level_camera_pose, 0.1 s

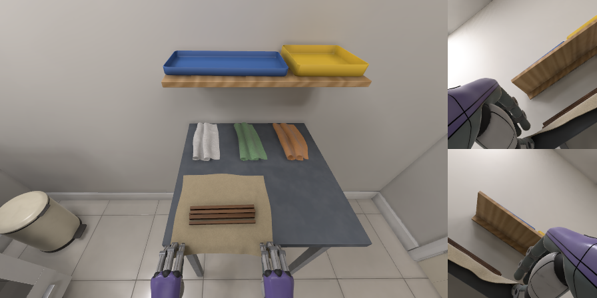R 109 521 137, 0 38 93, 0 -93 38, 7, tips 15 38 123, 21 59 125, 4 60 125, -13 57 122. L -116 522 135, 0 38 93, 0 93 -38, 11, tips 15 -34 124, 21 -60 125, 4 -60 125, -13 -57 122. Base. Head 0 45. Camera 528, 0 70 71, 100 0 0
R527630284500538593500407538007t500500500i500500500m500500500r500500500 L471630284500538593500593462011t500500500i500500500m500500500r500500500 B500500500 E500500

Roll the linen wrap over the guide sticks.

R527630284500538593500407538006t500498501i500499500m500499500r500501500 Lt500502501i500499501m500499501r500501500
